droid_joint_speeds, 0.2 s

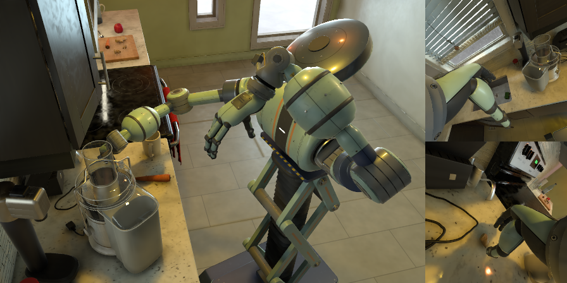R joints 65 44 -68 72 -144 97 -83, 629 -442 927, -7 -1 -100, 25 -97 -1, 52, tips 15 13 124, 21 80 126, 4 80 125, -12 81 122. L joints 143 42 -86 99 104 -103 58, 432 179 1448, 0 0 -100, -100 0 0, 96, tips 15 12 123, 21 -106 124, 4 -106 125, -13 -107 122. Torso joints 461. Camera 793 770 2025, -36 -68 -64, -89 46 1

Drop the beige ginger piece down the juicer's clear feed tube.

[-0.02, -0.11, -0.03, -0.19, -0.04, -0.11, 0.00, 0.51, -0.001, 0.027, 0.000, 0.000, -0.016, 0.000, 0.000, -0.011, 0.000, 0.000, 0.000, 0.000, 0.00, 0.00, 0.00, 0.00, 0.00, 0.00, 0.00, 0.00, 0.000, 0.000, 0.000, 0.000, 0.000, 0.000, 0.000, 0.000, 0.000, 0.000, 0.000, 0.000, 0.000]
